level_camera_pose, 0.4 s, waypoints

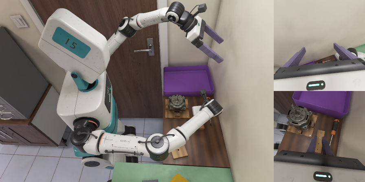R 231 881 552, -1 87 48, 100 0 2, 24. L 292 503 629, 73 65 -23, -31 0 -95, 128. Base. Camera 970, -11 75 65, 99 15 0
R558720388499587548600500502024 L573626407573565477469500405128 B500500500

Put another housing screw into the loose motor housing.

R559721387498587548600500505024
